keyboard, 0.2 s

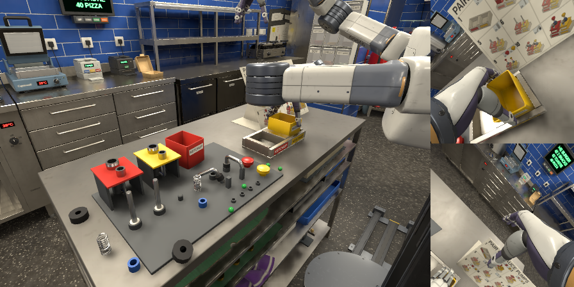R 136 -23 987, 0 100 0, -86 0 51, 96, tips 15 -12 123, 21 106 124, 4 106 125, -13 107 122, -28 104 102. L 279 331 866, 2 100 4, 67 2 -74, 96, tips 15 14 122, 21 -106 123, 4 -105 125, -13 -104 122, -28 -102 103. Base. Camera 421, 0 45 89, 100 0 0

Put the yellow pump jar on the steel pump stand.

L> thumb 1 13 -4 index 0 -9 -3 middle -1 -5 0 ring -1 -6 -1
